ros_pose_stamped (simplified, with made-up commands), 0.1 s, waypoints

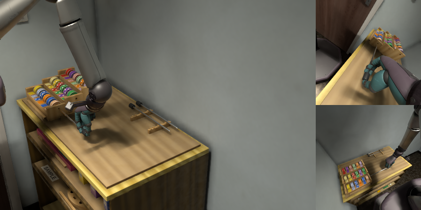R 383 -131 63, 0 1 -100, -1 100 1, 20, tips 15 28 124, 24 63 126, 6 62 125, -10 42 56, -21 40 53. Base. Camera -114 -1224 784, 54 70 -46, 79 -61 0
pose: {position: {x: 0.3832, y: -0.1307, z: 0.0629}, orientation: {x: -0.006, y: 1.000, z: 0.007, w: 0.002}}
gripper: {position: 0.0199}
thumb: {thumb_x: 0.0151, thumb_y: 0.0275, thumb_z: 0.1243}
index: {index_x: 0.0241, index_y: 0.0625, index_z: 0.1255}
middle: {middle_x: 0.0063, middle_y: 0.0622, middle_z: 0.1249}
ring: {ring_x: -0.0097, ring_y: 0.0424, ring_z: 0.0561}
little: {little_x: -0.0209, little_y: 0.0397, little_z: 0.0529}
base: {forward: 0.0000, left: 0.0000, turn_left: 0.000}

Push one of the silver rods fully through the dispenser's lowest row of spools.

pose: {position: {x: 0.3850, y: -0.0815, z: 0.0632}, orientation: {x: -0.001, y: 1.000, z: 0.012, w: 0.001}}
gripper: {position: 0.0061}
thumb: {thumb_x: 0.0172, thumb_y: 0.0488, thumb_z: 0.1174}
index: {index_x: 0.0222, index_y: 0.0527, index_z: 0.1224}
middle: {middle_x: 0.0054, middle_y: 0.0553, middle_z: 0.1220}
ring: {ring_x: -0.0099, ring_y: 0.0419, ring_z: 0.0565}
little: {little_x: -0.0203, little_y: 0.0396, little_z: 0.0533}
base: {forward: -0.0001, left: -0.0005, turn_left: 0.000}
